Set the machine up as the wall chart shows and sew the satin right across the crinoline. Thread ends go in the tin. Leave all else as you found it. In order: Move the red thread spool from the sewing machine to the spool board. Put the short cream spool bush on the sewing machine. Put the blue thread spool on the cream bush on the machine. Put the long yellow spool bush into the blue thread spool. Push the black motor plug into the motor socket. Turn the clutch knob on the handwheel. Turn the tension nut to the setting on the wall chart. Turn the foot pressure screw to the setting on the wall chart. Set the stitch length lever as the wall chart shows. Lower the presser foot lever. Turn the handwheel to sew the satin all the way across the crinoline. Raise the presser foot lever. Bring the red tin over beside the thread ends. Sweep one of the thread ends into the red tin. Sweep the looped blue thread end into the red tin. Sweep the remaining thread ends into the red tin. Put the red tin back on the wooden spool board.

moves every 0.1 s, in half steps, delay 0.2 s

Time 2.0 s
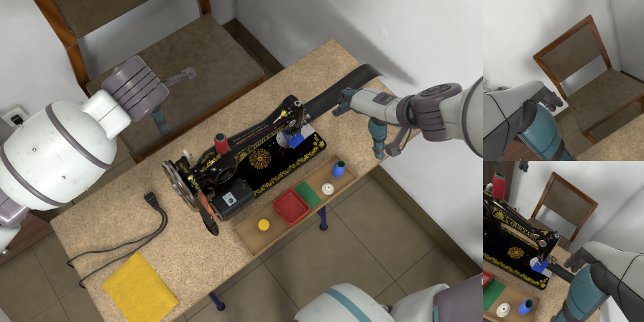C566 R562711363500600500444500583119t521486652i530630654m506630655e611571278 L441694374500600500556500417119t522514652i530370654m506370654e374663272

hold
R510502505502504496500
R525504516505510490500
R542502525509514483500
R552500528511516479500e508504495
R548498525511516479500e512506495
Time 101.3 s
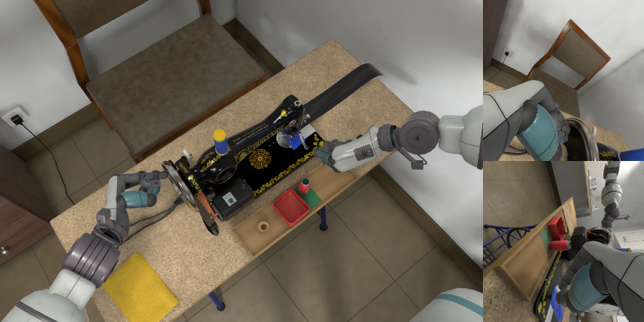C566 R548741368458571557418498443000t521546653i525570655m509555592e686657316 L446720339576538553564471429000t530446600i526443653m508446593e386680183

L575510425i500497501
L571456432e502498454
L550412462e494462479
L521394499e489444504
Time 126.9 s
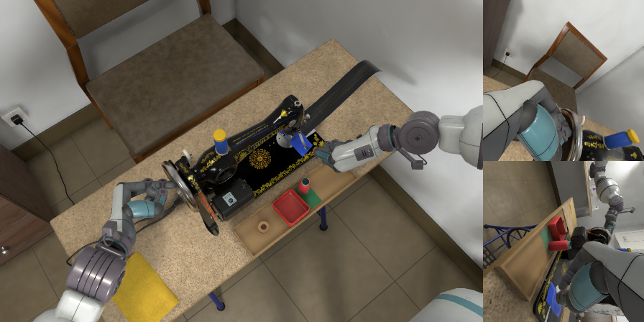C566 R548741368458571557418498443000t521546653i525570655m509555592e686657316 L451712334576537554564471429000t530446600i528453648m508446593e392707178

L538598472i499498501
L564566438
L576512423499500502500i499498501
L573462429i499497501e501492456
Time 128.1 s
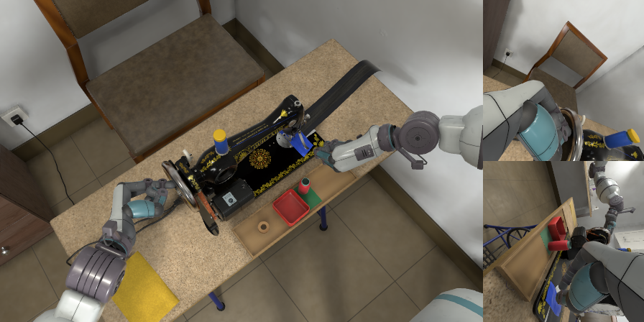C566 R548741368458571557418498443000t521546653i525570655m509555592e686657316 L451712334576538553564471429000t530446600i528451648m508446593e392708178

L537598474e520546472
L559572444e519538452
L550538458e512524466
hold
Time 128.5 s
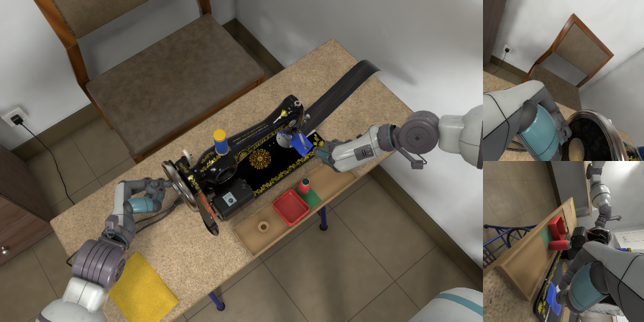C566 R548741368458571557418498443000t521546653i525570655m509555592e686657316 L448730337576538553564470429000t530446600i528452648m508446593e395715178

L513506504
Li499494503
L518500500
L538478472i498493503
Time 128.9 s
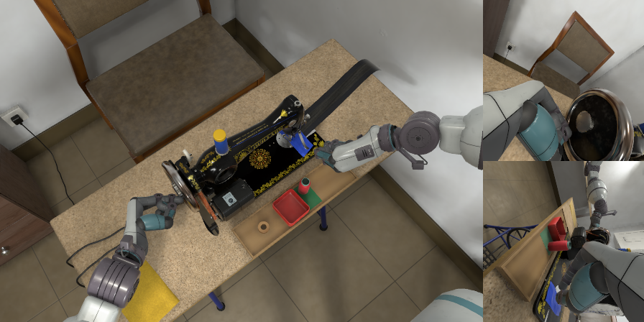C566 R548741368458570557418498443000t521546653i525570655m509555592e686657316 L453734331576537554564471429000t530446600i528453647m508446593e396717173

L558452446
L551416460
L525394494i499499500e482464518
L491406540i499499501e480462550
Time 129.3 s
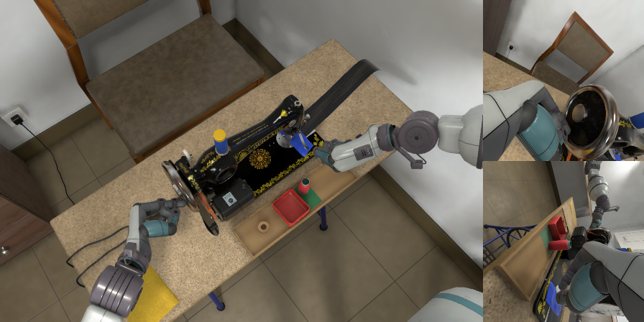C566 R548741368458571557418498443000t521546653i525570655m509555592e686657316 L457730324575538554565471430000t530446600i527444651m508446593e396716168

L467438573e486478569
L455488587i500501500e497500570
L459536584i500502499e506520561
L478580554i500501500e515536534
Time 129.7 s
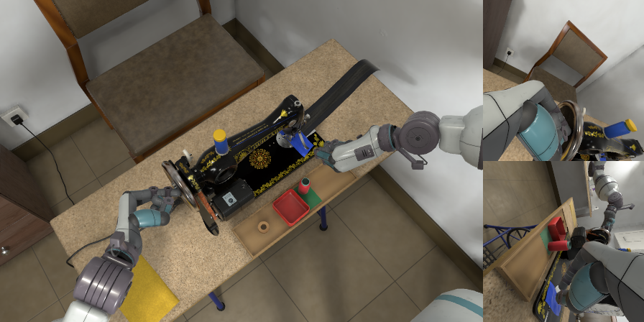C566 R548741368458571557418498443000t521546653i525570655m509555592e686657316 L454712329575538553565471430000t530446600i527448650m508446593e393709175

L505606518e519546503
L537598474i499497502
L563568440i499496502
L575512425
